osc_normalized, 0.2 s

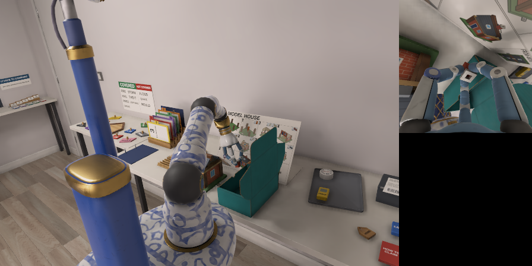R 603 216 886, -3 -34 -94, 9 -94 34, 14, tips 0 -12 144, 15 7 145, -16 6 145. Base. Camera -365 -490 1548, 67 64 -38, 66 -75 -10

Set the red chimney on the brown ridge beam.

[0.008, 0.131, 0.205, 0.058, -0.008, -0.025, 1.00, 0.000, 0.006, -0.005, 0.009, -0.010, 0.001, -0.010, -0.008, 0.001, 0.000, 0.000, 0.000]
